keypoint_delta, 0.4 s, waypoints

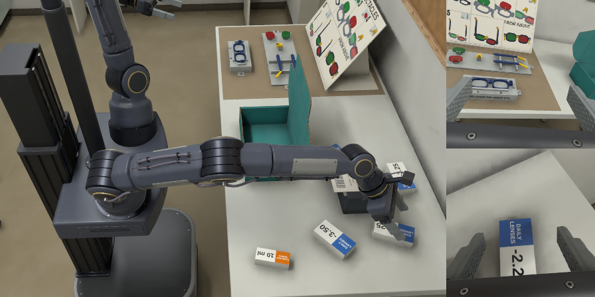R 441 941 632, 62 75 -23, -35 0 -94, 82. L -172 797 1409, 96 24 -16, -13 -14 -98, 110. Base. Camera 1025, 0 73 68, 100 1 0

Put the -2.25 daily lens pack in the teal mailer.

R517549496500499501501499500 L500500500500500500500500500 B500500500
